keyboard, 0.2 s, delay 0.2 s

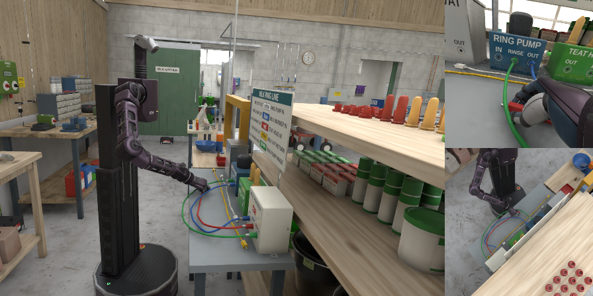R -72 566 1316, 15 83 53, 99 -11 -11, 13, tips 13 27 104, 20 52 105, 5 54 105, -8 34 54, -18 33 49. Base. Camera 1431, 1 24 97, 100 -6 0

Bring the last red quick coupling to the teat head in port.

> a2 r8 s25 e1 x13 thumb -2 -8 7 index 1 4 2 middle 0 4 3 ring 0 0 -1 little -1 0 -1
